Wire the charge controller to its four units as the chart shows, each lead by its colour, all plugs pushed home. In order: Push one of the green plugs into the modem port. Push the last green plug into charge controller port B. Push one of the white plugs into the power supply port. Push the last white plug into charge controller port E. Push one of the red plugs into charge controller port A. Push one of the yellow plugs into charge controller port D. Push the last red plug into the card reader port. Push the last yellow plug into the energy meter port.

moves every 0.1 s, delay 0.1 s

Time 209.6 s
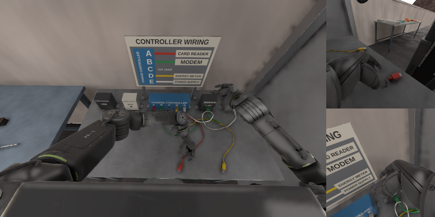C555 R560600346440553560571500570018t513518605i512561605m505536562r491534555l482532550e610597243 L525656283471573438410499543022t513485604i513437606m505464562r492466556l482467550e455596298

L487508483501492503500
L484510479502491504500
L484513480501491503500
L487513484501494502500
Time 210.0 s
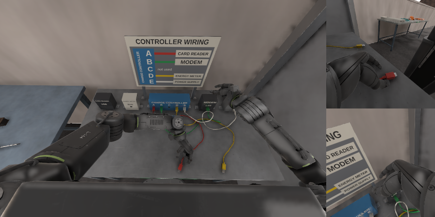C555 R560600346440553560571500570018t513518605i512561605m505536562r491534555l482532550e610597243 L521659277473573437406495535022t513485604i513437606m505464562r492466556l482467550e447597297

L492512489500496501500
L495509493
L497505496
hold
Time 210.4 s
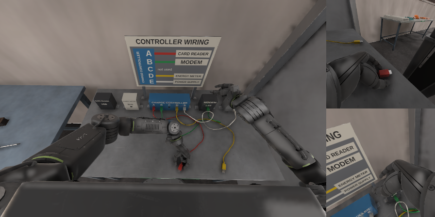C555 R560600346440553560571500570018t513518605i512561605m505536562r491534555l482532550e610597243 L520662274475573436405494531022t513485604i513437606m505464562r492466556l482467550e444599296

hold
L499500499
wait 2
Lt500495500i500506500
hold
Lt500495500i500506500
